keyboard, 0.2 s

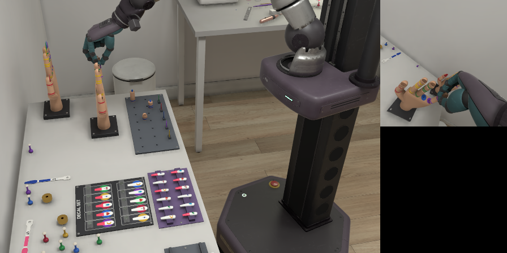R -264 641 1224, -14 99 6, -98 -13 -18, 1, tips 16 40 123, 23 50 124, 6 62 127, -10 38 58, -22 41 51. Base. Camera 1629, 1 58 81, 100 -1 0

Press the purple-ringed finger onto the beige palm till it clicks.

> d21 f17 w11 q1 x1
